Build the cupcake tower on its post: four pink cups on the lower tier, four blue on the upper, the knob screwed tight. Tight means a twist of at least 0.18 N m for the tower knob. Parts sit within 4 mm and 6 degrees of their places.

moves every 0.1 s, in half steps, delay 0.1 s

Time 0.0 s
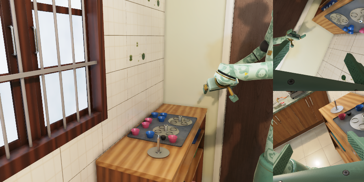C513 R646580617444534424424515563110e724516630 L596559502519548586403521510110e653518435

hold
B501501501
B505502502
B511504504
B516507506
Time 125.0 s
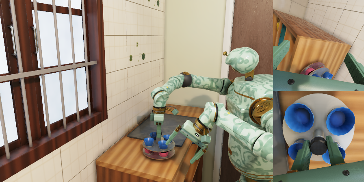C513 R530626523499600500473500404031e574562580 L543613454446582516421443523110e609582384

R503500501500608500500
R501500502500610500500
R503500501498610501500
R503500501498612501500
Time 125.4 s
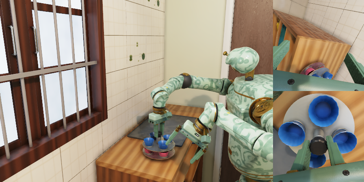C513 R530626523499600500413500451031e574564580 L543613454446582516421443523110e609582384

R503500501500612500500e497516503
R503500501500610500500
R503500501500612500500
R503500501500612500500
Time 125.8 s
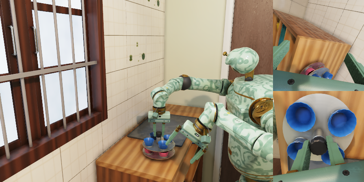C513 R530626523500600500405500530031e574567581 L543613454446582516421443523110e609582384

R503500501501610502500
R503500501501610502500
R503500501501612502500
R503500501501612502500
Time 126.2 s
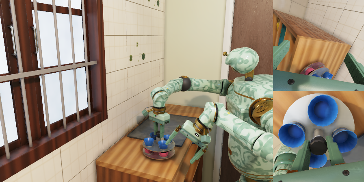C513 R530626523500600500465500594031e573569581 L543613454446582516421443523110e609582384

R503500501501610502500e499520503
R503500501500610500500
R504500498500612500500
R504500498500612500500
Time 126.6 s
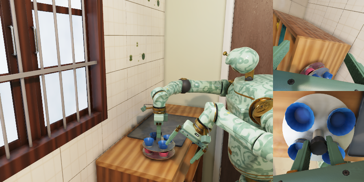C513 R530626523500600500534500594031e573572581 L543613454446582516421443523110e609582384

R504500498500610500500
R504500498500610500500
R504500498498610501500
R504500498499610503500
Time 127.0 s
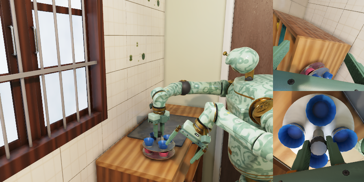C513 R530626523500600500591500541031e573575581 L543613454446582516421443523110e609582384

R504500498500612500500e499526498
R504500498500612500500
R504500498498610501500
R504500498498610501500
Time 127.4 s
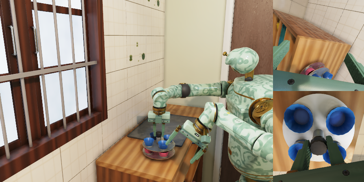C513 R530626523500600500593500462031e573580581 L543613454446582516421443523110e609582384

R504500498500610500500
R502500499500604500500
R502500499500566500500
R502500499500526500500
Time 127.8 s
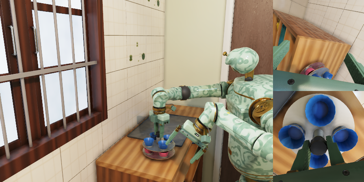C513 R530626523500600500548500412031e573583580 L543613454446582516421443523110e609582384

hold
hold
R502500499500500500515
R504500498500492500500
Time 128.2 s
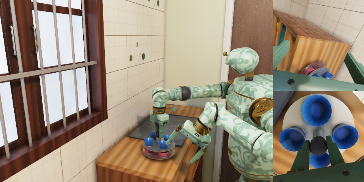C513 R530626523500600500546500411031e573583580 L543613454446582516421443523110e609582384

R504500498500454500500
R501498502500414500500
R499498503500394500500
R501498502500390500500
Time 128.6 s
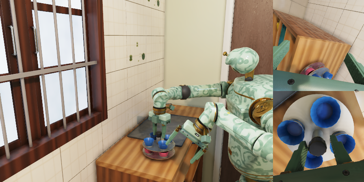C513 R530626523500600500589500454046e573580581 L543613454446582516421443523110e609582384

R500498500500390500500
R500498500500388500500e501486502
R502498499500388500500
R503500501500390500500
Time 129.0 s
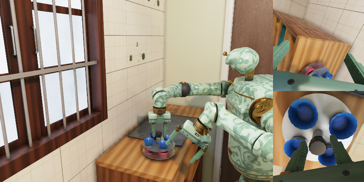C513 R530626523499600500597501523046e573577582 L543613454446582516421443523110e609582384

R500500500500390500500
R500500500500388500500
R500498500500388500500
R501498502500390500500
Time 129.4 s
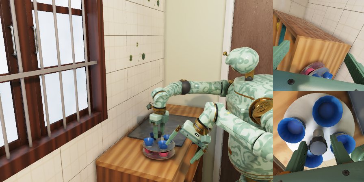C513 R530627523499600500550500587046e573573582 L543613454446582516421443523110e609582384

R501498502500390500500
R502498499502388499500
R502498499502388499500
R502498499499390498500e499496498
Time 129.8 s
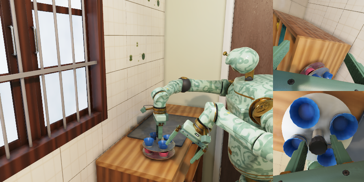C513 R530626523499600500472499596046e573569581 L543613454446582516421443523110e609582384

R501498502499390498500
R501500502500388500500
R500498500500388500500
R502498499500388500500
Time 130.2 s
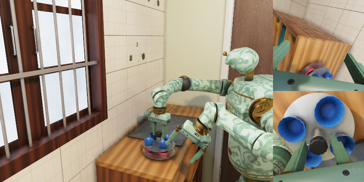C513 R530626523500600500411500546046e574567581 L543613454446582516421443523110e609582384

R500498500500388500500
R501500502500390500500
R500500500499390498500
R500498500499390498500
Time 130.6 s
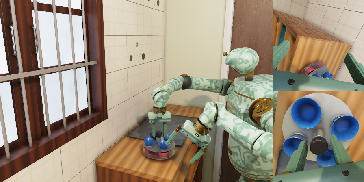C513 R530627523500600500405500468046e574565581 L543613454446582516421443523110e609582384

R500498500500388500500
R503498501500388500500
R503500501500388500500
R500498500500396500500
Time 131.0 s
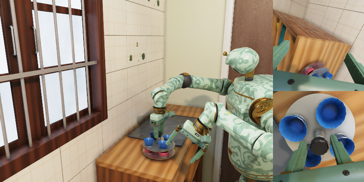C513 R530626523499600500459499409046e574563581 L543613454446582516421443523110e609582384

R500498500502434499500
R502498499502476499482
hold
R501500502500508500500
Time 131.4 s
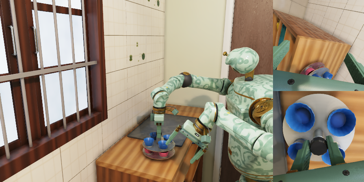C513 R530626523500600500486500401031e574562580 L543613454446582516421443523110e609582384

R501500502498546501500
R501500502500586500500
R501500502500608500500e497516503
R501500502500612500500
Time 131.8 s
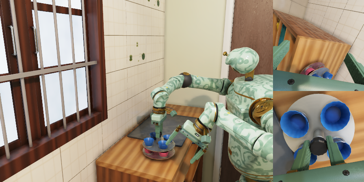C513 R530626523500600500440500420031e574563580 L543613454446582516421443523110e609582384

R501500502500612500500
R501500502501610502500
R501500502501610502500
R503500501501612502500
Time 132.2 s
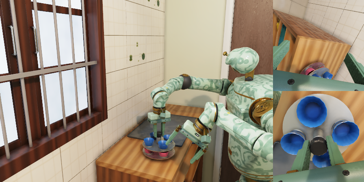C513 R530626523500600500401500488031e574565580 L543613454446582516421443523110e609582384

R503500501499612503500
R503500503499612503500
R503500503500610500500
R503500501500610500500
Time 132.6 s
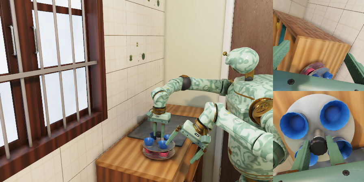C513 R530626523500600500430500571031e574567581 L543613454446582516421443523110e609582384

R504500500500612500500
R504500500500612500500e499520503
R504500500500610500500
R504500500500610500500
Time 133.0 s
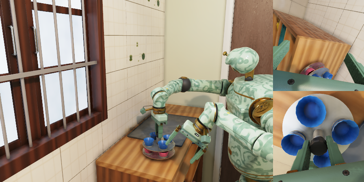C513 R530626523499600500493500600031e573570582 L543613454446582516421443523110e609582384

R504500500500610500500
R504500500500612500500
R504500498500612500500
R504500498500610500500
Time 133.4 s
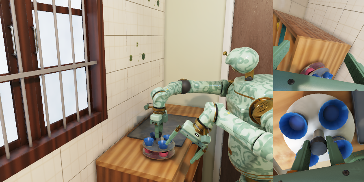C513 R530626523500600500574500567031e573573582 L543613454446582516421443523110e609582384

R504500498500610500500
R504500498500610500500e500526500
R504500498500610500500
R504500498499612503500
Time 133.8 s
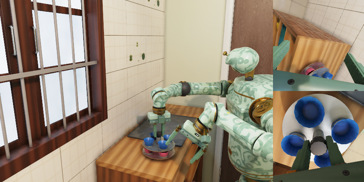C513 R530627524500600500600500503031e573577581 L543613454446582516421443523110e609582384

R504500498499612503500
R503500497500610500500
R503500497500610500500
R503500497498604501500
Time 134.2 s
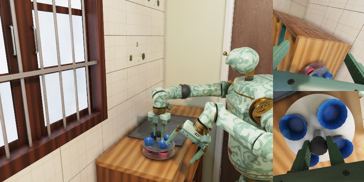C513 R530627524500600500571501430031e573581581 L543613454446582516421443523110e609582384

R503500497498566501500
hold
R504500498500504500500
hold
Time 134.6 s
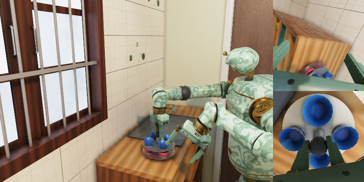C513 R530627524500600500547500412031e573583581 L543613454446582516421443523110e609582384

hold
R504500498500498500515
R502500499500492500500
R502500499500456500500
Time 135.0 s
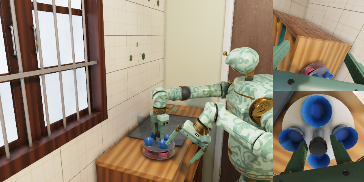C513 R530627523500600500552500414046e573583581 L543613454446582516421443523110e609582384

R500500500500418500500
R501498502500398500500
R501498502500396500500
R502498499500396500500
